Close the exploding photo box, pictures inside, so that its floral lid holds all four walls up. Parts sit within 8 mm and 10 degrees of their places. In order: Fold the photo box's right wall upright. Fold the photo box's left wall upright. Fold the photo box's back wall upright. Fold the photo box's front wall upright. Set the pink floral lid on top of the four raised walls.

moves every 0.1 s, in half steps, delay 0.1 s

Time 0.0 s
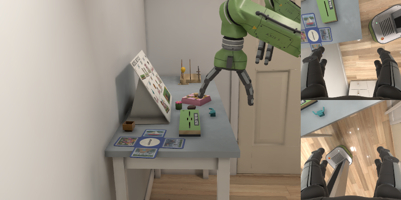C516 R623553597487599502544505590126t518426647i518574647m482574647r482426647e656520529 L553560480493599514595511469126t518574647i518426647m482426647r482574647e626525450

R502498499 L502498499
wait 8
R500498500503498501500 L503498498501502502500t500499500i500501500m500501500r500499500
R487498509509486503500t500506500i500494500m500494500r500506500 L506498498499516506500t500494500i500506500m500506500r500494500
R473500520517472504500t500512500i500489500m500489500r500511500 L509496499497532509500t500488500i500512500m500512500r500488500
R460500526522460505500i500489500m500489500r500511500 L512496500495550515500t500488500i500512500m500512500r500488500
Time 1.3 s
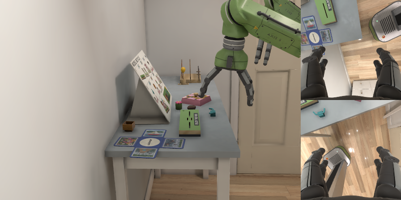C516 R621553599485599505537501593125t518429647i518570647m482570647r482430647e656521529 L553560480492599514591513461125t518570647i518430647m482430647r482570647e627525450

R449498528525452505500t500509499i500489499m500489499r500511499 L514494500495562518500t500491500i500511500m500511500r500489500
R440498522524448504500t500506500i500489500m500489500r500511500 L514494500493564519500t500494500i500511500m500511500r500489500
R437498512523446502500t500505500i500489500m500489500r500511500 L514494500491564520500t500495500i500511500m500511500r500489500
R432498501521446499500t500506500i500488500m500488500r500512500 L514494500490566521500t500495500i500511500m500511500r500489500
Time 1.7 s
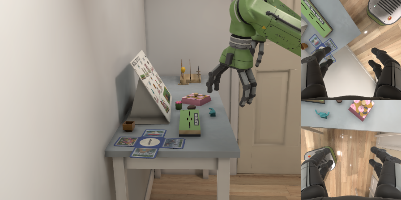C516 R608553605479597516501484599099t518441647i518556647m482556647r482444647e655525533 L555559481485598515562521425098t518558647i518444647m482444647r482556647e631528449

R427498495519446497500t500507500i500489499m500489499r500511499 L514494500490566521500t500494500i500511500m500511500r500489500
R425498487518444498500t500508500i500489494m500489494r500511494 L513494499487564520500t500493500i500511500m500511500r500489500
R425498480515444497500t500508500i500488489m500488489r500512489 L516494499486562519500t500492500i500511500m500511500r500489500
R425498472513446494500t500508498i500487485m500487485r500513485e481492515 L514494500484564520500t500491500i500512500m500512500r500488500e512506497
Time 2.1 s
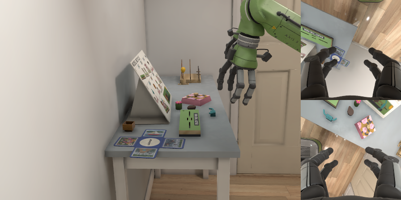C516 R592553604474595519460472587076t518450647i518542644m482542644r482458644e652527537 L558557481477596516515519403077t518551647i518457647m482457647r482543647e637530448

R425498465513446494500t500509495i500489489m500489489r500511489e478490514 L514496500484564520500t500491500i500512500m500512500r500488500
R430498457510448493500t500509492i500490494m500490494r500510494e474494512 L514496500483562521500t500491500i500505500m500505500r500495500
R432498454508448495500t500510488i500490498m500490498r500510498e473492510 L514494500483562521500t500490500i500505500m500505500r500495500e515504497
R433498448508450495500t500511488i500489499m500489499r500511499 L516494499481562522500t500488500i500503500m500503500
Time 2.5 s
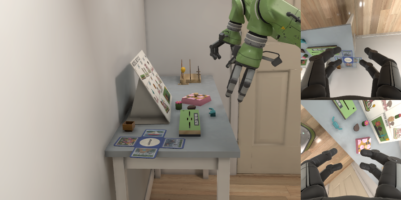C516 R575553596473595516428469562051t518461641i518528631m482528631r482472631e647525540 L560557481471594516465505406056t518540647i518468647m482468647r482532647e643532447

R437498443507452493500t500510492i500495500m500495500r500505500 L516496499478562521500t500496499i500509498m500509498r500491498
R442498440506454491500t500508497i500495500m500495500r500505500 L514494500478562521500t500486496i500523493m500523493r500477493
R444498436505454492500t500506499 L513494499478562521500t500498500i500502500m500502500r500498500
R449496433506454494500t500505500 L514494500475560521500t500498501i500494502m500494502r500506502
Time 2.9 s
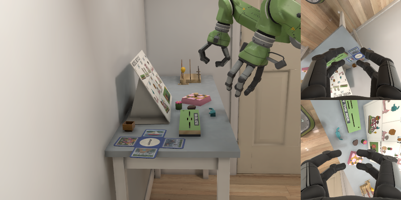C516 R560554583474596512409472529031t518473631i518520631m482520631r482480631e640523542 L563555481463591517427483434030t518527645i518482644m482482644r482518644e648534446

R453498431505456492500t500507500 L514494500474560522500r500512503
R458498427503456493500t500506500 L514494500474560522500i500493501m500493501
R458496425503456493500t500502499i500497499m500497499r500503499 L514494500473558520500
R463496421503458493500t500503497i500492496m500492496r500508496 L516494499471558521500
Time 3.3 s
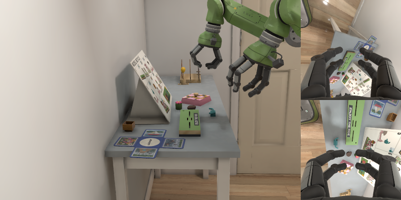C516 R549554568477597507403477495022t518481631i518518631m482518631r482482631e633521541 L565554482457588518411461478041t518529647i518472647m482472647r482528646e654536444

R468498421502460492500t500501500i500501500m500501500r500499500 L514494500469558522500
R472498420502458492500i500502501m500502501r500498501 L514494500469556522500
R474498419502458492500 L514496500469556522500
R478498419503460493500r500498501 L514496500466556522500
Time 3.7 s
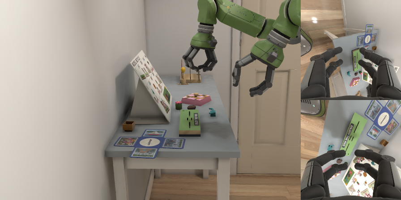C516 R542554550482598502408484464019t518482630i518517630m482517630r482483630e626517538 L568553482450585518420447527042t518529647i518471647m482471647r482529646e660537442

R483498415503462493500 L514494500465556523500
R487498413502462492500 L516494499464554521500
R489498414502462492500e474476474 L516494499462552522500e513502494
R492498414502462492500 L513494499462552522500e524504489
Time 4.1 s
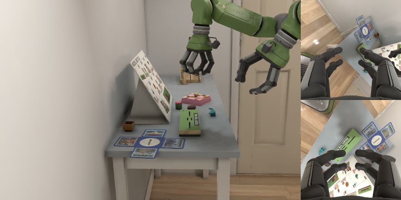C516 R538554532489599500422491439020t518482631i518517631m482517631r482482631e620514533 L570552482444581518449449570042t518529647i518471647m482471647r482529646e666537440

R497498414500462493500 L514496500462552522500e527502487
R501496413501462494500 L514496503460552523500e526500485
R505498416501464494500 L514496500459552522500e525500486
R507498415500464493500 L514494500459550522500e523500488
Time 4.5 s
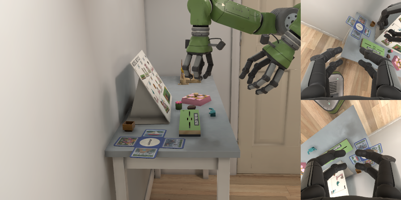C516 R537554513494600500442497418020t518482631i518517631m482517631r482482631e615509527 L573551483437576518490470595042t518529647i518471647m482471647r482529646e671538437

R511498417500466493500 L514496500459546522500e522500486
R510498434501472494500 L510496501469536518500e517498489
R507498455500480496500 L507496500479524511500e512498492
R505498475499490498500 L506498501489512505500
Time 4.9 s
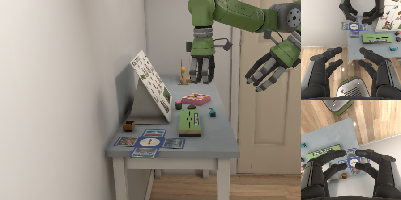C516 R538554497500600500463500407020t518482631i518517631m482517631r482482631e611506520 L575550482432571519523496597042t518529647i518471647m482471647r482529646e676538434

L504498502497504502500
R501498502500500500500
R501498502
L502500499
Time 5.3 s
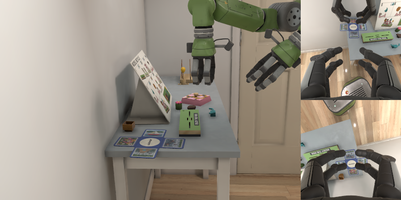C516 R538554495501600500465500406020t518482631i518517631m482517631r482482631e610505519 L575550483432571519527500596042t518529647i518471647m482471647r482529646e677538433

hold
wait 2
R503498501 L503498501
R506498501 L506498501
hold
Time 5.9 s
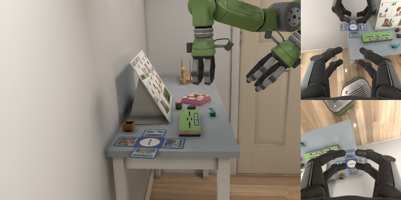C516 R538554495501600500465500406020t518482631i518517631m482517631r482482631e610505519 L575550483432571519527500596042t518529647i518471647m482471647r482529646e677538433

R503498501
hold
hold
B502497501
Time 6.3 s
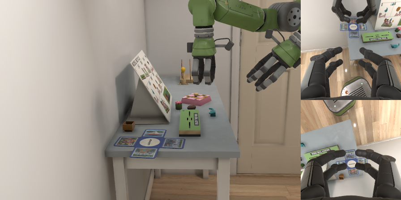C516 R539553495500600500465500406020t518482631i518517631m482517631r482482631e610505519 L576550483432571519527500596042t518529647i518471647m482471647r482529646e677538433

B508490504
B516480509
B524470513
B531462517
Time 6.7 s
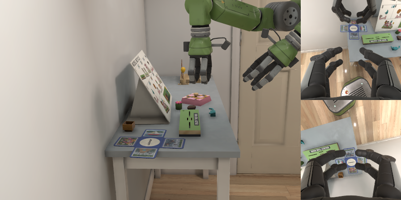C516 R534553496500600501467501406020t518482631i518517631m482517631r482482631e606505521 L571549484431570518525500597042t518529647i518471647m482471647r482529646e674538437

B536456519
L493502504 B538453520
B539453521
B537455520
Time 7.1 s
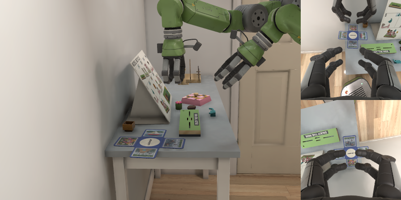C516 R513554505501600500473500404020t518482631i518517631m482517631r482482631e586505532 L550550496431571513519500598042t518529647i518471647m482471647r482529646e658538452

B532461518
B526468514
B519476511
B511486506
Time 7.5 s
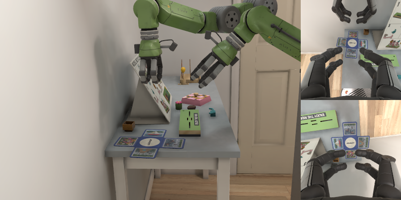C516 R496554510501600500478500403020t518482631i518517631m482517631r482482631e566505541 L534550502430571510514500599042t518529647i518471647m482471647r482529646e643538465

hold
hold
hold
hold
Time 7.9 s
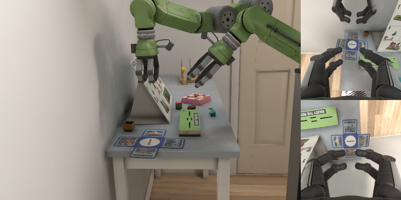C516 R494553510500600500478500402020t518482631i518517631m482517631r482482631e562505543 L533550503430571509513500599042t518529647i518471647m482471647r482529646e640538467

hold
hold
hold
hold
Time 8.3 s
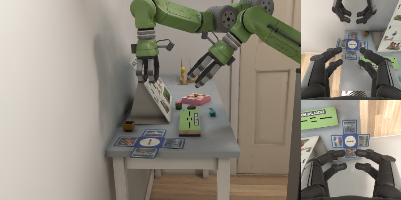C516 R494554510501600500478500402020t518482631i518517631m482517631r482482631e562505543 L532550503430571509513500599042t518529647i518471647m482471647r482529646e640538467

hold
hold
R504500498 L504500498
R500510500e497510499 L500510500e498512501
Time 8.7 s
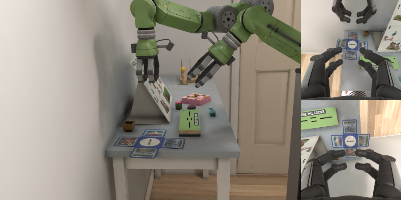C516 R494553510500600500478500402020t518482631i518517631m482517631r482482631e562505543 L532550503430571509513500599042t518529647i518471647m482471647r482529646e640538467

R501524502e497524499 L498524501e498526501
R501538502e500538500 L501538502e500536500
R501546502e500544500 L503548501e504540498
R503550501e500546500 L503550501e504542498
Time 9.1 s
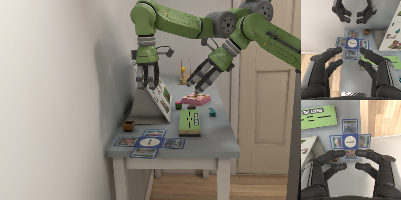C516 R494560510501600500478500402020t518482631i518517631m482517631r482482631e562510543 L532557503430571509513500599042t518529647i518471647m482471647r482529646e640542467

R504544500e500544500 L503542501e500542500
R504538500e497540499 L504538500e498542501
R502538499e497540499 L502540499e498542501
R500540500e497542499 L502540499e498542501
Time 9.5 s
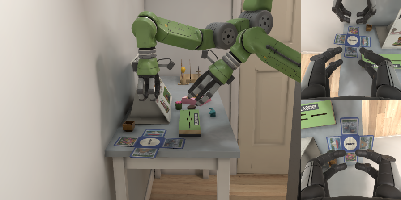C516 R494570510500600500478500402020t518482631i518517631m482517631r482482631e562520543 L532567503430571509513500599042t518529647i518471647m482471647r482529646e640552467

R501540502e497542499 L501540502e498542501
R503540501e500542500 L503542501e498542501
R503540501e500542500 L502542499e500542500
R503538501e497540499 L502538499e498542501
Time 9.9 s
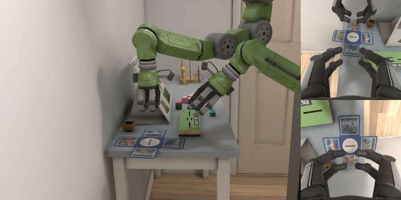C516 R494580510500600500478500402020t518482631i518517631m482517631r482482631e562529543 L532576503430571509513500599042t518529647i518471647m482471647r482529646e640561467

R503528501e497534499 L503526501e493540503
R502514499e497520499 L503514501e495526503
R502502499
hold
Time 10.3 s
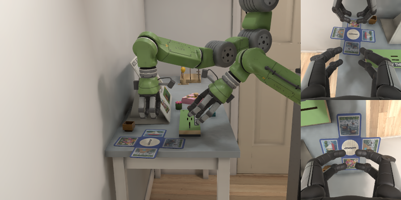C516 R494585510500600500478500402020t518482631i518517631m482517631r482482631e562536543 L532581503430571509513500599042t518529647i518471647m482471647r482529646e640569467

hold
hold
R501504502 L501504502
R497524504 L496524502
R494548505 L495544503500498500500
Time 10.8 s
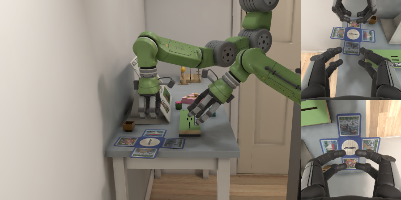C516 R494585510500600500478500402020t518482631i518517631m482517631r482482631e562536543 L532582503430571509513500599042t518529647i518471647m482471647r482529646e640569467

R490564507 L496542502
R490570507 L499530503
R494574507 L499522503
R496570506 L499522503
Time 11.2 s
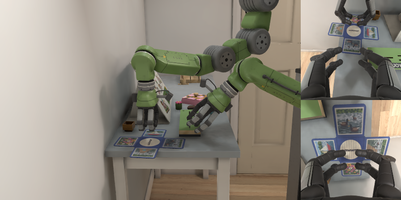C516 R492598511501600500478501402020t518482631i518517631m482518631r482482631e561541544 L531590503430571509512500599042t518529647i518471647m482471647r482529646e641569467

R499552503 L498530501500498500500
R500528500 L496534502
R503514501 L499522503
R504508500 L501508502
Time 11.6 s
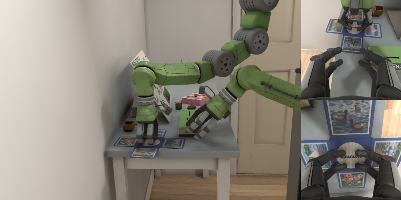C516 R491610512501600500478500402020t518482630i518517630m482517630r482482630e561545544 L530596504430571508511500599042t518529647i518471647m482471647r482529646e642570466

L500502500
R504508500499498498500i500501501m500501501
R513508499499496498500
R521508497500496500500
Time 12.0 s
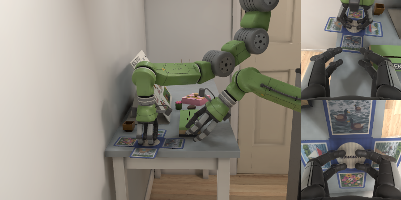C516 R491610512500600500479500402020t518482630i518517630m482517630r482482630e561545544 L530598504430571508511500599042t518529647i518471647m482471647r482529646e642570466

R526508494500494500500t500500501m500502501
R529508495499492498500r500499501
R529508495501494497500i500502501
R526508494502494499500
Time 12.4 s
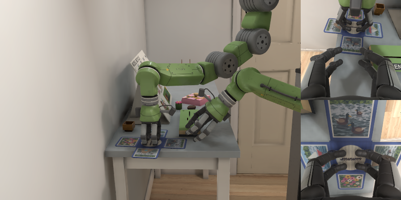C516 R495610510500600499483499401019t518483630i518517630m482518630r482483630e564547545 L530598504430571508511500599042t518529647i518471647m482471647r482529646e642570466

R526510494502494499500
R527510496499494498500t500499502r500499502
R527510496499494498500
R527510496501494497500i500502502
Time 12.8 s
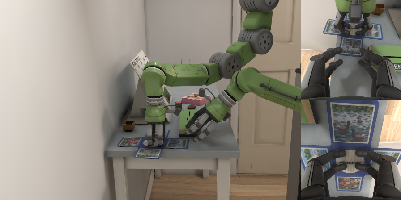C516 R499610509500600499487499401019t518483630i518518630m482518630r482482630e567548545 L530598504430571508511500599042t518529647i518471647m482471647r482529646e642570466

R527510496501494497500t500498502m500502502r500498502
R525510497500494500500
R519510498t500497502
R511510499501498497500r500497502
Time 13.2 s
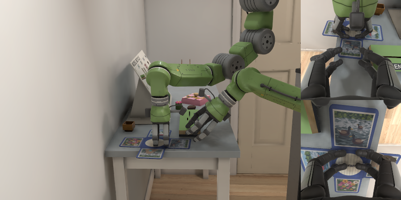C516 R503610508499600499492499400019t518483630i518518630m482518631r482483631e571549545 L530598504430571508511500599042t518529647i518471647m482471647r482529646e642570466

Rm500501501
Ri500501501
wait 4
Rr500498501
Rm500502501 L500500500
Rt500497501
hold
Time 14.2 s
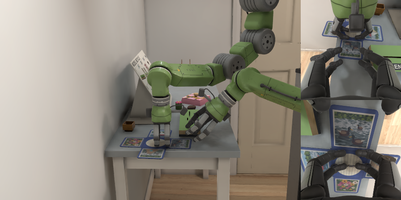C516 R503610507500600500493500400020t518482630i518518630m482518631r482482630e571549545 L530598504430571508511500599042t518529647i518471647m482471647r482529646e642570466

R508510503
R508508503
R508496503t500498502
R510482506 L500500500
R507464519498500501500t500500501r500500501 L489502501500502500500
R505456533496502500500t500502499i500499499m500499499r500501499 L478506501500506500500
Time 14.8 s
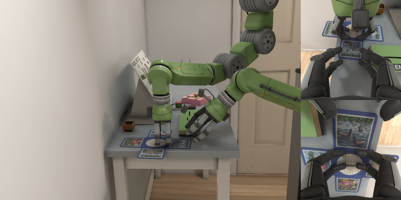C516 R505607509501600500493500400023t518479632i518519631m482519632r482480632e571549546 L529598504430571508512500599042t518529647i518471647m482471647r482529646e642570466

R507464548496504500500 L474510501500508500500
R508476558494504501500r500501499 L476510500500506500500
R507486563494502501500t500501499 L476512500498506501500
R507492563496502500500 L478514499498506501500
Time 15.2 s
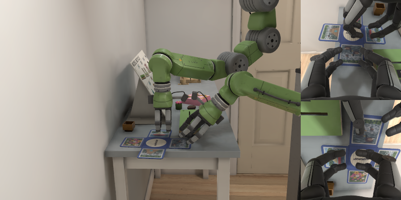C516 R506600519499600495490495401021t518481631i518518631m482519631r482481631e576549551 L523600504430571512517500599042t518529647i518471647m482471647r482529646e638570468

R507498563496502500500e519496526 L487516500e491502504
R507502561496502500500 L496516500
R507504552497502499500 L502514499
R504504542 Lr500501501
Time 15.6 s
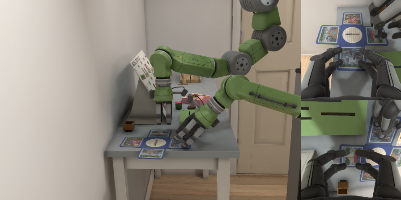C516 R507600533499600491489491401020t518482630i518518631m482519631r482481631e581549557 L520602504430570513519501598042t518529647i518471647m482471646r482528646e635570469

R502502523500500500500
R500500509
L508514498m500501501
L515514499502498499500
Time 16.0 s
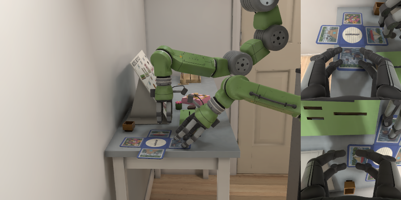C516 R508600538499600490489490401020t518482630i518518631m482519631r482481631e582549559 L520602504430570513519501598042t518529647i518471647m482471646r482528646e635570469

L520514500501496497500r500502502
L524514500499494498500
L524514500499494498500
L522516499
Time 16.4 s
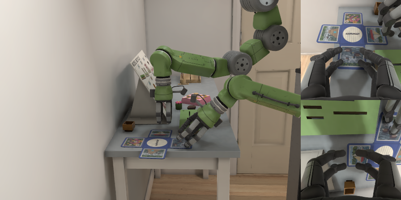C516 R507600537499600490489490401020t518482630i518518631m482519631r482481631e582549559 L523602504429570511516500599042t518529647i518471647m482472647r482527647e638570469

L522516499500496496500
L523516498m500499500r500504501
L522516499499496498500
L520516500499494498500m500498500
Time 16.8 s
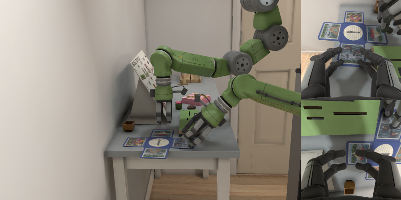C516 R507600537499600490489490401020t518482630i518518631m482519631r482481631e582549559 L526602504429570510514500599042t518529647i518471647m482472647r482528647e640570467

hold
L510516498
Lm500498501
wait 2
Lm500497501
hold
Lr500503500
Lm500496501
hold
Lr500502501
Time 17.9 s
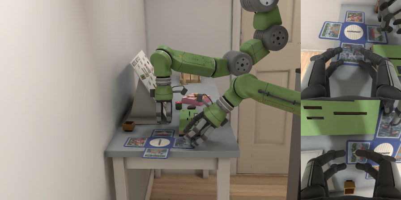C516 R507600537499600490489490401020t518482630i518518631m482519631r482481631e582549559 L528602504429570508511500599042t518529647i518471647m482472646r482530646e641570467

hold
L505512497m500495501
L504506498
L502496499
L494488501499504498500m500495501
R502500499 L486484504498510501500m500498501r500501500
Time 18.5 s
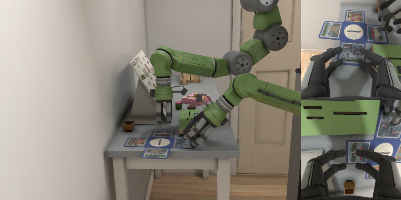C516 R507600537499600490489490401020t518482630i518518631m482519631r482481631e582549559 L528602504430571508511500599042t518529647i518471647m482470647r482530647e641570467

L484492508500510500500m500502500r500498500
L482504509500506500500m500503499r500498499
L486514504m500503499
L498520501
